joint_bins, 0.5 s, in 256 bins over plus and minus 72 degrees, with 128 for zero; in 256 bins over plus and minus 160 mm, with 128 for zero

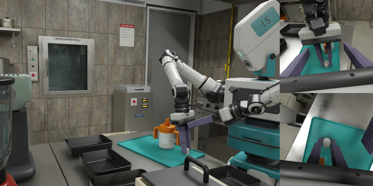R joints -37 136 33 125 -59 53 138, 361 -196 26, -1 17 -99, 100 7 0, 25. L joints 128 18 -124 126 147 11 148, 342 -160 149, 12 -90 -43, -99 -13 0, 104. Torso joints 276. Base. Camera 1259 426 407, -69 -71 -13, -72 69 3

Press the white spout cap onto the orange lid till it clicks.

135 127 131 126 136 137 125 0 128 128 128 128 128 128 128 207 128 128 128 128
